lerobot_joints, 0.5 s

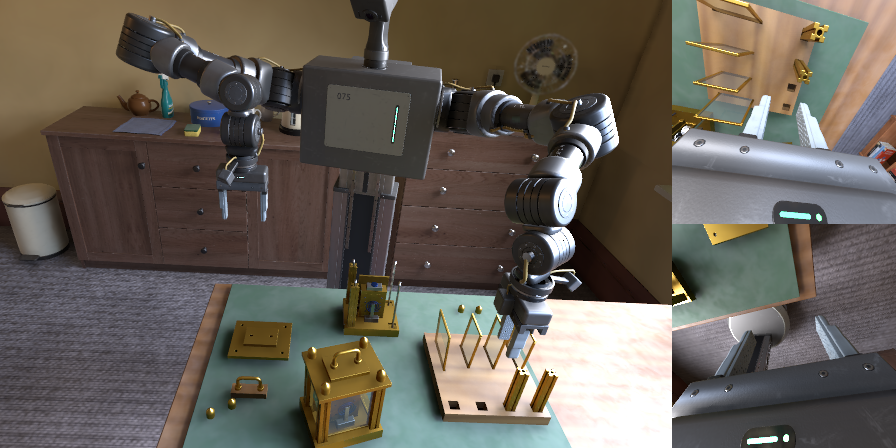R joints 118 37 -113 135 -70 11 -6, 399 -239 238, 0 0 -100, 20 -98 0, 80. L joints 107 31 -127 73 -67 22 54, 617 359 186, -1 0 -100, 98 21 -1, 36. Torso joints 752. Base. Camera 1280 122 765, -86 -13 -50, -19 98 7
{"right_j1.pos": 117.5, "right_j2.pos": 36.5, "right_j3.pos": -113.5, "right_j4.pos": 134.8, "right_j5.pos": -70.0, "right_j6.pos": 11.0, "right_j7.pos": -5.7, "right_grip.pos": 73, "left_j1.pos": 107.2, "left_j2.pos": 30.9, "left_j3.pos": -127.0, "left_j4.pos": 73.1, "left_j5.pos": -67.3, "left_j6.pos": 22.3, "left_j7.pos": 53.6, "left_grip.pos": 33, "t1.pos": 751.6, "forward.pos": 0.0, "left.pos": 0.0, "turn_left.pos": 0.0}

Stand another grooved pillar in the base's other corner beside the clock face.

{"right_j1.pos": 117.5, "right_j2.pos": 36.5, "right_j3.pos": -113.4, "right_j4.pos": 134.8, "right_j5.pos": -70.1, "right_j6.pos": 11.0, "right_j7.pos": -5.6, "right_grip.pos": 73, "left_j1.pos": 103.6, "left_j2.pos": 30.7, "left_j3.pos": -128.9, "left_j4.pos": 63.9, "left_j5.pos": -66.0, "left_j6.pos": 24.1, "left_j7.pos": 46.2, "left_grip.pos": 33, "t1.pos": 751.5, "forward.pos": 0.0, "left.pos": 0.0, "turn_left.pos": 0.0}
